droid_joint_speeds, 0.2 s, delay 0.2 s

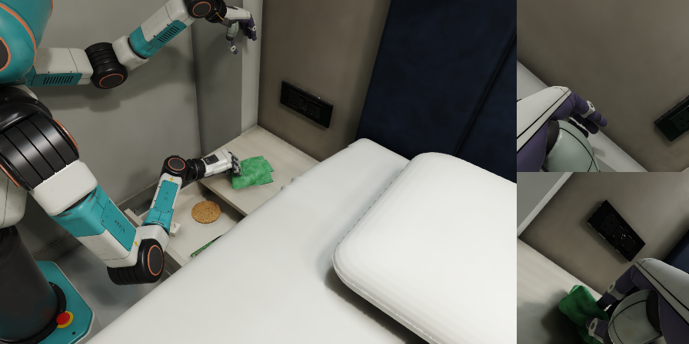R joints 35 14 -40 92 -54 -57 78, 675 -104 165, 59 -17 -79, 76 -21 61, 3, tips 19 40 122, 21 61 123, 4 55 124, -13 50 120, -28 53 107. L joints 91 1 -35 77 9 -88 34, 819 0 512, 26 0 -97, -97 0 -26, 60, tips 15 -10 122, 21 -85 123, 4 -85 123, -12 -86 120, -27 -87 105. Torso joints 37. Camera 28 -778 1035, 55 48 -69, 69 -73 4

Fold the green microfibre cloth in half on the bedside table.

[-0.07, -0.01, -0.07, -0.11, -0.32, -0.01, 0.29, 1.00, 0.000, 0.000, 0.000, 0.000, 0.000, 0.000, 0.000, 0.000, 0.000, 0.000, 0.000, 0.000, 0.000, 0.000, 0.000, -0.01, 0.00, 0.00, 0.00, 0.00, 0.01, 0.00, 0.35, 0.000, 0.000, 0.000, 0.000, 0.000, 0.000, 0.000, 0.000, 0.000, 0.000, 0.000, 0.000, 0.000, 0.000, 0.000, 0.003]
